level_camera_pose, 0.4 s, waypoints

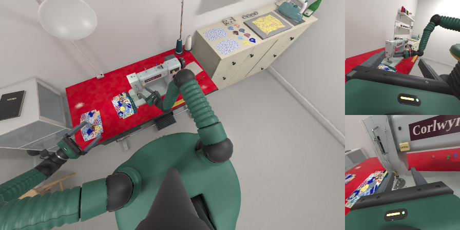R -228 777 501, -72 24 65, 67 0 74, 56. L -434 608 148, 63 7 77, 77 9 -63, 110. Camera 858, 0 93 36, 100 0 0
R443694375428524565567500574056 L391652287563507577577509437110

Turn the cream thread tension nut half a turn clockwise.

R443697377429525566568499573056
